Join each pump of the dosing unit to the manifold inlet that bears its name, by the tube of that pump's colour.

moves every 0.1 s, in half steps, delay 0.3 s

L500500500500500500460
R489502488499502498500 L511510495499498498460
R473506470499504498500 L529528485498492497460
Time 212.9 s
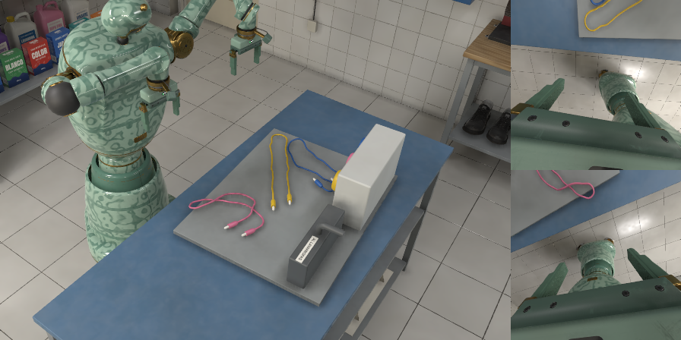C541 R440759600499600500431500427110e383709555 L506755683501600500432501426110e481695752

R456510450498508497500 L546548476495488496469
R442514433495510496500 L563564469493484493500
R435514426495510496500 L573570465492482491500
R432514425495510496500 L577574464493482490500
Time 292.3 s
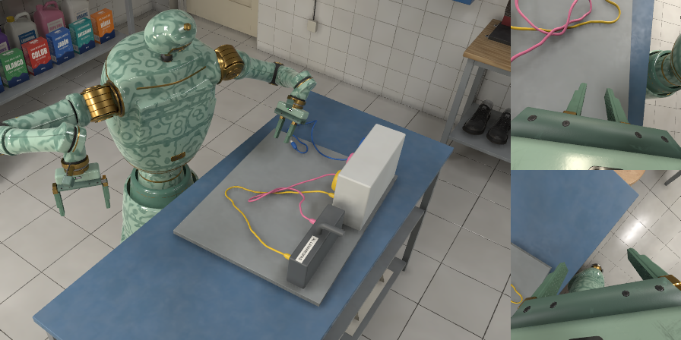C541 R397773513505598481404500473110e331742552 L539803639467586461423499563034e536784723

L494500517501538499500
L499500516501538499500
L504500513500538497500
L510502513501538496500e525478486
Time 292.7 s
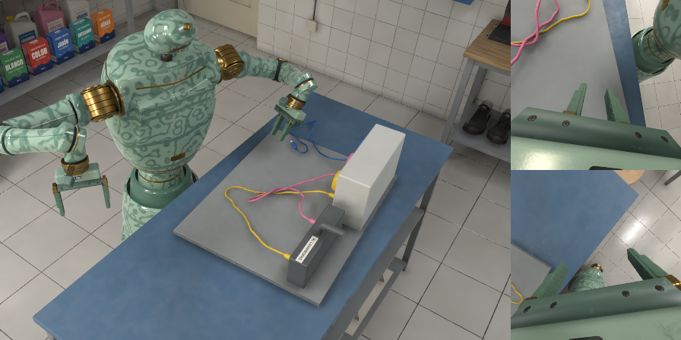C541 R397774513505598481404500473110e331742552 L536803643458587473444499583034e539780723

L513500513501540496500e527474484
L514500511500538497500e525472483
L514500511500538497500e524472484
L514502511500538497500e524472481
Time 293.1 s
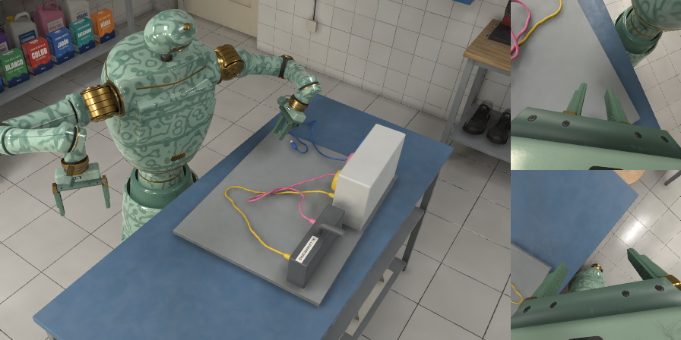C541 R397774513505598481404500473110e331742552 L537803646454588488474500597034e545773720

L516500510500538497500e523472483
L514500511500538497500e521464484
L514500511500540497500e523456486
L514500511499538499500
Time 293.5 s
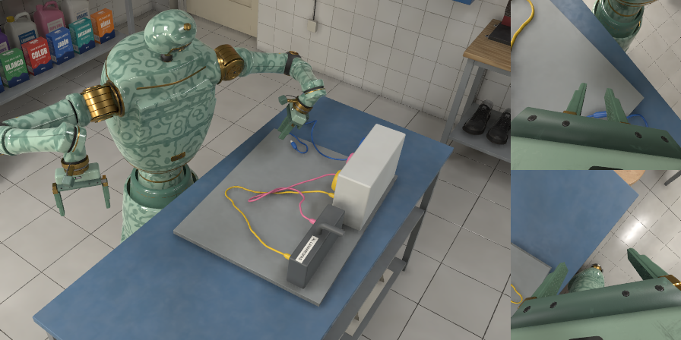C541 R397774513505598481404500473110e331742552 L540803648454589500499500600034e549769718

L514500508497538497500
L516500510497540497500e513482484
L516500510499538496500e513482482
L516500510499538496500e510488487
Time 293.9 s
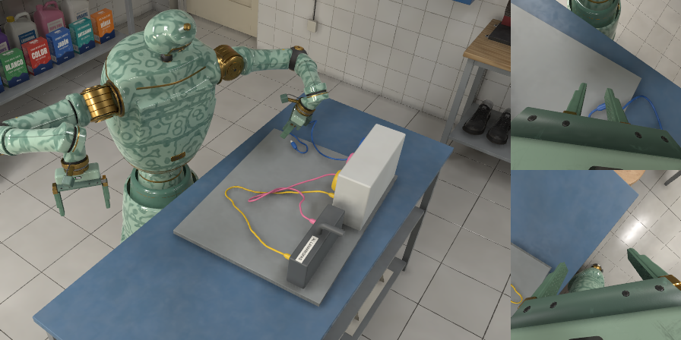C541 R397774513505598481404500473110e331742552 L544803650457589512527500596034e553761715

L514500511497538497500e507492487
L514500511499538499500e507492490
L514500511497538497500e506492489
L516502510497540497500e506488491
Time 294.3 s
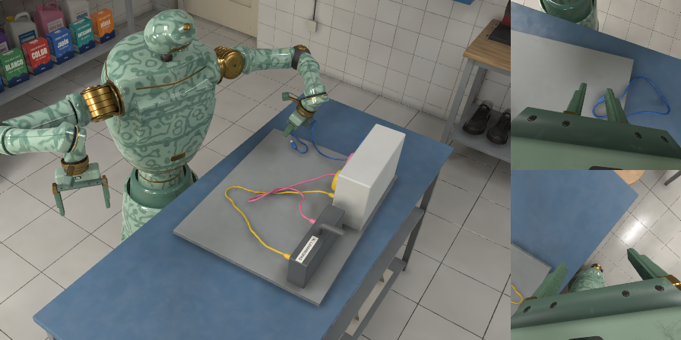C541 R397774513505598481404500473110e331742552 L547804652464590523554500584034e556758711

L514502511497540497500e504488493
L514500511497538497500e503492494
L514500511499538499500e501494501
L514500511497536500500
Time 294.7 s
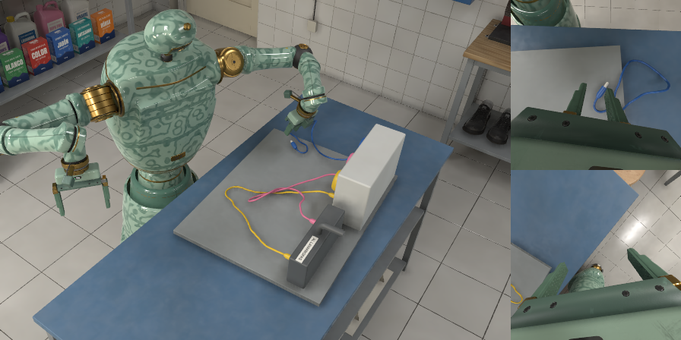C541 R397773513505598481404500473110e331742552 L550804654473591531576500565034e557756709

L511500508497532500500
L509500506499524499500
L506500503499512499500
hold
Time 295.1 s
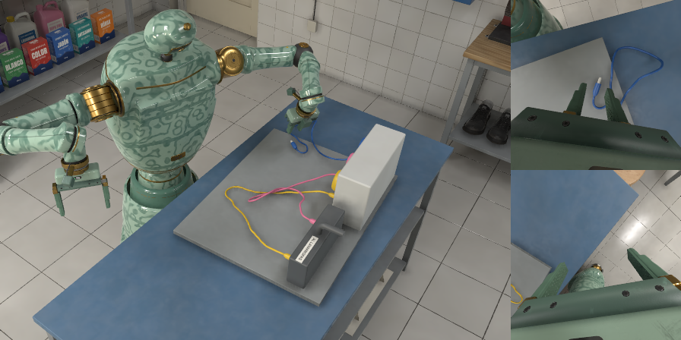C541 R397773513505598481404500473110e331742552 L553804657483592535591501542034e558755709

L499498501
hold
L499502501
L500512500507500501500
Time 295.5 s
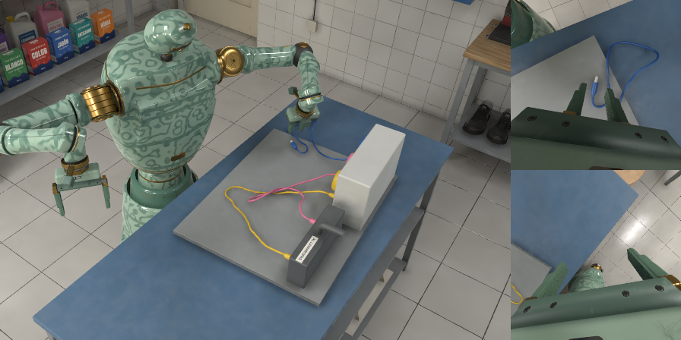C541 R397773513505598481404500473110e331742552 L554804657486592536594501534034e557754710

L501526501516500504500
L503542500524500507500e514528460
L501550501527500510500e515522453
L501550501523502508500e511522458
L501548501516500504500e506522469
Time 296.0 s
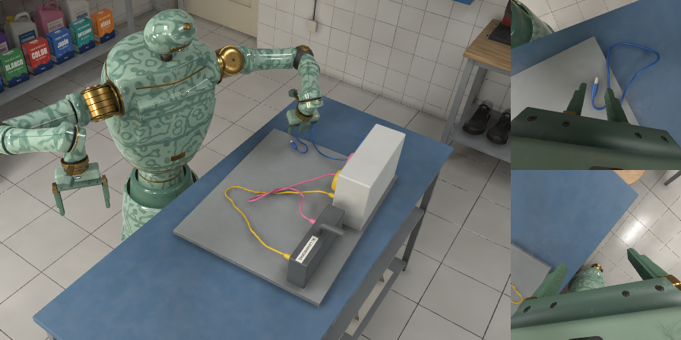C541 R397773513505598481404500473110e331742552 L554807657485590541594500534034e558757707

L500540503510500501500e501518482
L499530501e500512492
L500520500e500506497
L500512500
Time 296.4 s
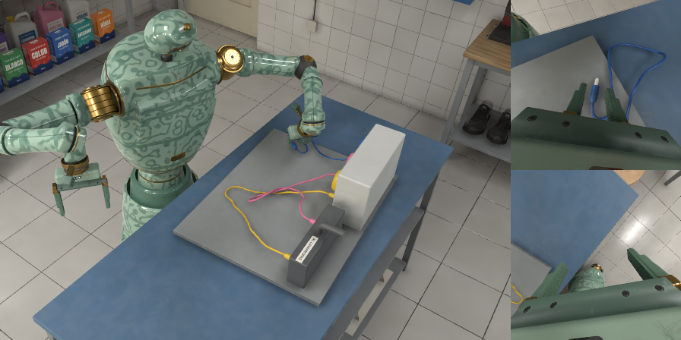C541 R397773513505598481404500473110e331742552 L555818658479581555594500534034e561762698

hold
L500502500
hold
L500502500500500500466
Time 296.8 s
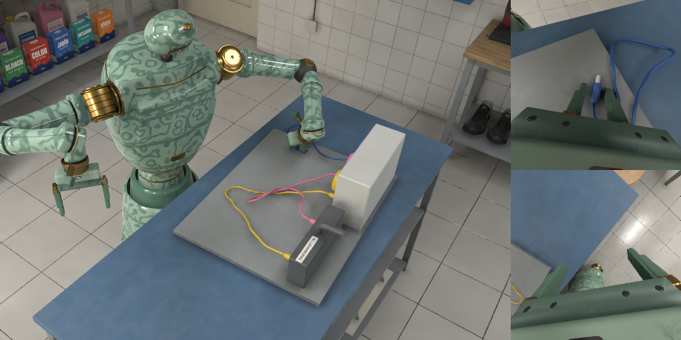C541 R397774513505598481404500473110e331742552 L555823658479580557594500534034e561764697

hold
L499502501499500501500
hold
hold
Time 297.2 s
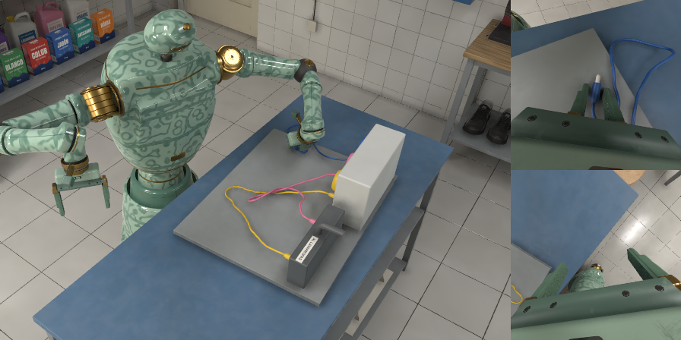C541 R397774513505598481404500473110e331742552 L555823658480580557594499534015e561764697

hold
L500476494
L501448487500498500500e511460491
L497430472500486500500e515446479
L491432458501474501500e515450470
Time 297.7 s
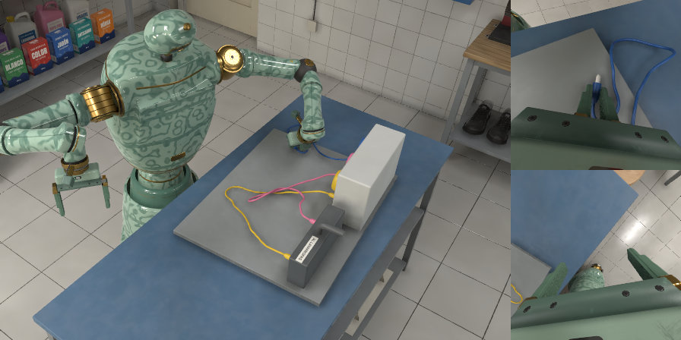C541 R397774513505598481404500473110e331742552 L555823658480580557594500534014e561764697

L488452449501466501500e513462467
L484474448500462500500e510474467
L483488449500462500500e507484470
L481492451500462500500
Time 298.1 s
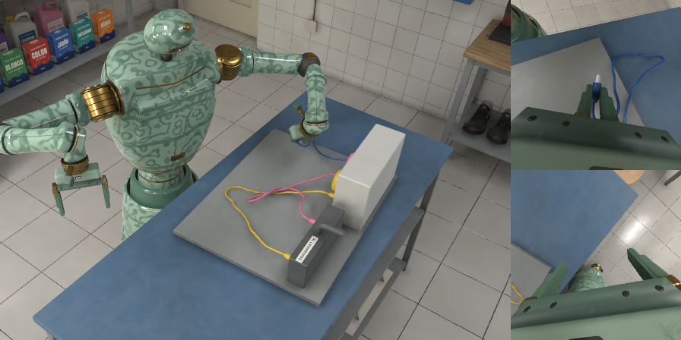C541 R397773513505598481404500473110e331742552 L554810652474580554590500543014e563755693

L481494451500462500500
L481496451500462500500
L480496449500462500500
L481496451499462499500
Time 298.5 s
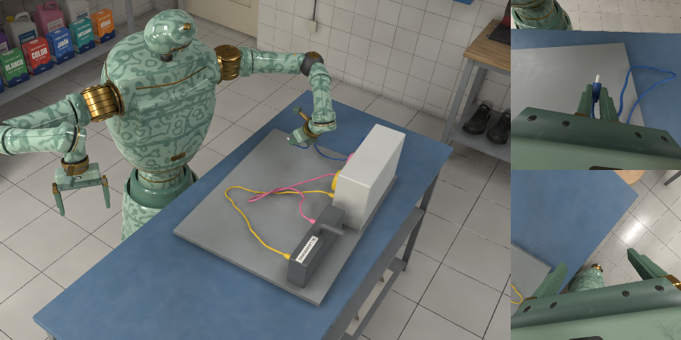C541 R397773513505598481404500473110e331742552 L550807639458580544572500569014e565751685

L481496451499462499500
L483496452499462501500
L481496451499462501500
L481498451500462500500
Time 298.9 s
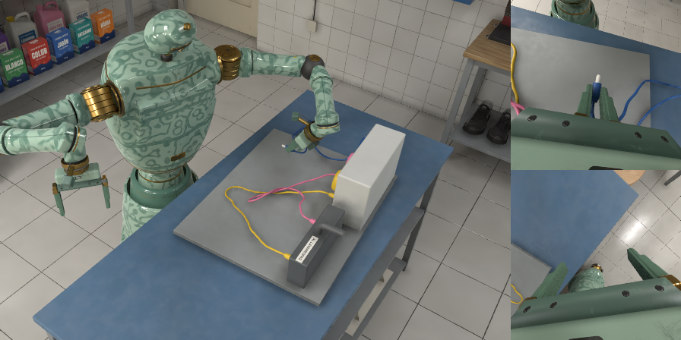C541 R397774513505598481404500473110e331742552 L547806629449580532553499585014e565752682

L481496451500462500500
L483496452499462499500
L481496453497462500500
L480494452499460501500
